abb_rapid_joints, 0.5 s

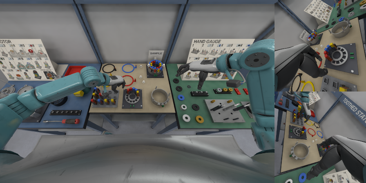R joints 21 45 -1 130 68 -93 -5, 388 -253 252, 0 0 -100, 71 71 0, 96, tips 15 -12 123, 21 106 124, 4 106 125. L joints 48 45 -67 115 45 -57 21, 425 111 115, 0 0 -100, -70 72 -1, 20, tips 15 -23 124, 15 -71 126, 6 -43 72. Torso joints 392. Base. Camera 109 1 613, 51 0 -86, 0 -100 0
T_ROB_R: MoveAbsJ [21.1,45.1,-1.4,130.0,68.1,-93.5,-5.4], vmax, fine, tool0;
T_ROB_R: g_MoveTo 96.0;
T_ROB_R: Set_thumb [15.2,-12.0,123.1];
T_ROB_R: Set_index [21.2,105.7,124.2];
T_ROB_R: Set_middle [4.1,106.3,125.3];
T_ROB_L: MoveAbsJ [48.5,44.9,-67.4,115.2,44.7,-56.8,21.1], vmax, fine, tool0;
T_ROB_L: g_MoveTo 19.5;
T_ROB_L: Set_thumb [15.0,-22.6,124.1];
T_ROB_L: Set_index [14.9,-71.1,125.7];
T_ROB_L: Set_middle [6.1,-43.1,72.2];
Set_torso [392.1];
Set_base [0.0,0.0,0.0];

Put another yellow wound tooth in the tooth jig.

T_ROB_R: MoveAbsJ [21.2,45.2,-1.5,130.0,68.0,-93.5,-5.4], vmax, fine, tool0;
T_ROB_R: Set_thumb [15.0,-12.0,123.1];
T_ROB_R: Set_index [21.2,105.6,124.3];
T_ROB_R: Set_middle [4.0,106.3,125.3];
T_ROB_L: MoveAbsJ [31.9,63.3,-55.9,122.1,27.3,-58.9,55.0], vmax, fine, tool0;
T_ROB_L: g_MoveTo 19.6;
T_ROB_L: Set_thumb [15.0,-22.8,124.2];
T_ROB_L: Set_index [14.8,-70.8,125.7];
T_ROB_L: Set_middle [6.1,-43.1,74.2];
Set_base [0.0,-0.1,0.0];
